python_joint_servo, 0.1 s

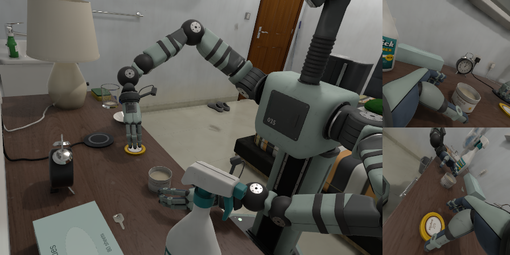R joints 134 36 13 87 -6 -49 -80, 526 -247 853, -10 4 -99, 35 94 0, 81, tips 13 -10 103, 18 89 104, 3 90 105, -11 90 102. L joints 88 43 55 117 -32 33 -28, 528 10 845, 25 -93 -28, -97 -23 -8, 81, tips 13 10 103, 18 -89 104, 3 -89 105, -11 -90 102. Torso joints 593. Camera 837 438 1281, -55 -71 -44, -82 55 14
right.servo_j([2.346, 0.621, 0.220, 1.514, -0.101, -0.861, -1.392])
right.gripper.move(0.081)
right.move_thumb(0.013, -0.010, 0.103)
right.move_index(0.018, 0.089, 0.104)
right.move_middle(0.003, 0.090, 0.105)
right.move_ring(-0.011, 0.090, 0.102)
left.servo_j([1.534, 0.756, 0.961, 2.033, -0.554, 0.568, -0.482])
left.gripper.move(0.081)
left.move_thumb(0.013, 0.010, 0.103)
left.move_index(0.018, -0.089, 0.104)
left.move_middle(0.003, -0.089, 0.105)
left.move_ring(-0.011, -0.090, 0.102)
torso.move(0.593)

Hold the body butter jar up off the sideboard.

right.servo_j([2.309, 0.625, 0.213, 1.516, -0.115, -0.831, -1.410])
left.servo_j([1.499, 0.674, 0.975, 1.977, -0.573, 0.602, -0.480])
